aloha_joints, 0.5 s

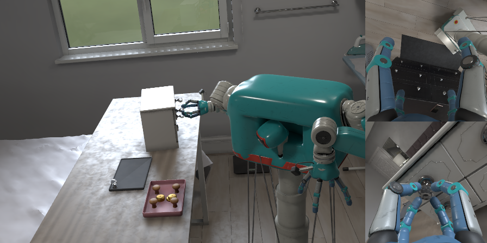R joints -43 -6 102 88 128 -66 94, -197 -670 177, 64 -77 0, -5 -4 -100, 26, tips 0 -20 122, 20 0 122, 0 19 123, -20 0 122. L joints 67 65 -41 125 -81 109 -16, 372 256 273, -1 2 -100, 0 -100 -2, 126, tips 0 73 123, 73 0 123, 0 -73 123, -73 0 123. Torso joints 520. Base. Camera 1484 622 1065, -72 -56 -41, -57 81 -11
[1.169, 1.134, -0.715, 2.183, -1.406, 1.898, -0.275, 1.00, 0.000, 0.073, 0.123, 0.073, 0.000, 0.123, 0.000, -0.073, 0.123, -0.073, 0.000, 0.123, -0.754, -0.098, 1.779, 1.528, 2.237, -1.145, 1.634, 0.21, 0.000, -0.020, 0.122, 0.020, 0.000, 0.122, 0.000, 0.019, 0.123, -0.020, 0.000, 0.122, 0.520, 0.000, 0.000, 0.000]

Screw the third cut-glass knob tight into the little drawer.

[1.169, 1.134, -0.715, 2.183, -1.406, 1.898, -0.276, 1.00, 0.000, 0.073, 0.123, 0.073, 0.000, 0.123, 0.000, -0.073, 0.123, -0.073, 0.000, 0.123, -0.635, -0.060, 1.962, 1.524, 2.086, -1.255, 0.524, 0.28, 0.000, -0.024, 0.123, 0.024, 0.000, 0.123, 0.000, 0.025, 0.123, -0.024, 0.000, 0.123, 0.520, 0.000, 0.000, 0.000]
